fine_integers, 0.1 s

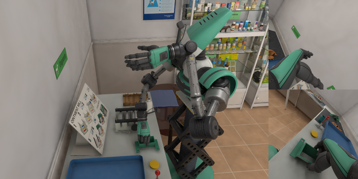R 366 99 38, -1 1 -100, 17 99 1, 29, tips 15 15 125, 15 75 126, 7 44 74, -10 40 66, -21 39 59. L 459 195 672, 74 -66 -11, -66 -75 4, 96, tips 15 12 123, 21 -106 124, 4 -106 125, -13 -107 122, -28 -104 102. Base. Camera 667 940 986, -22 -81 -53, -96 28 -2
36593,9916,3842,-2609,-31232,-194,2896,1479,1510,12482,1498,7453,12574,654,4359,7382,-956,3998,6616,-2100,3940,5946,45898,19458,67215,19106,-6852,16862,9600,1508,1197,12309,2110,-10564,12424,398,-10618,12530,-1254,-10691,12154,-2806,-10440,10220,0,0,0

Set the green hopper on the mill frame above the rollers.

36598,9909,3840,-2611,-31232,-192,1410,1530,1565,12384,1550,7193,12521,659,4296,7335,-960,3990,6617,-2076,3943,5952,45895,19456,67214,19104,-6853,16865,9600,1502,1196,12310,2112,-10563,12425,396,-10616,12531,-1257,-10691,12154,-2809,-10439,10221,2,-10,0
